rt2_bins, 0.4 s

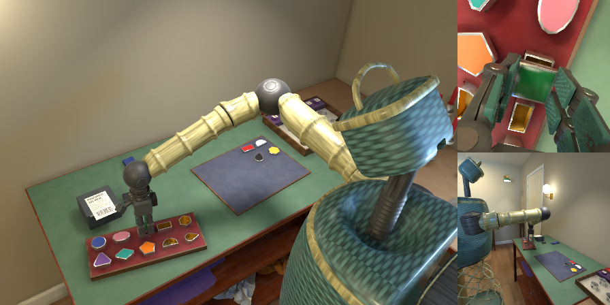R 708 154 67, -1 0 -100, 93 -36 -1, 40. Camera -117 576 1156, 55 -53 -65, -67 -74 4

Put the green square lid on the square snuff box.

0 130 133 121 128 128 128 181
